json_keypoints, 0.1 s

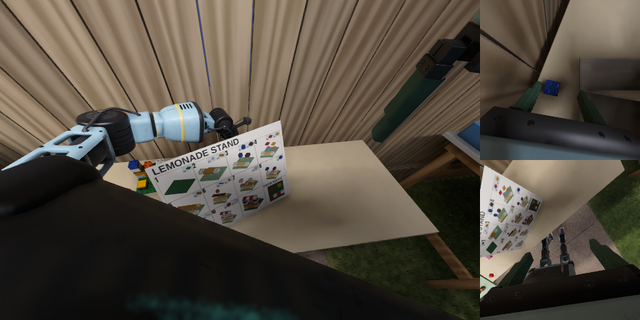R 337 -142 1252, 0 0 -100, 0 -100 0, 110. L 592 175 834, 23 -33 -92, -81 -59 1, 70. Base. Head 20 52. Camera 146 26 1377, 58 21 -79, 34 -94 0
{"right": {"points": [337.3, -141.9, 1372.4, 337.2, -76.9, 1252.3, 337.1, -206.9, 1252.4]}, "left": {"points": [564.1, 214.1, 943.6, 556.0, 148.2, 834.0, 628.4, 201.2, 833.6]}, "base": [0.0, 0.0, 0.000], "head": [0.351, 0.906]}

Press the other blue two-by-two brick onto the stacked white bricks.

{"right": {"points": [337.4, -142.0, 1372.3, 337.2, -77.0, 1252.3, 337.1, -207.0, 1252.3]}, "left": {"points": [563.7, 214.7, 938.6, 555.7, 149.0, 828.9, 628.1, 202.0, 828.5]}}
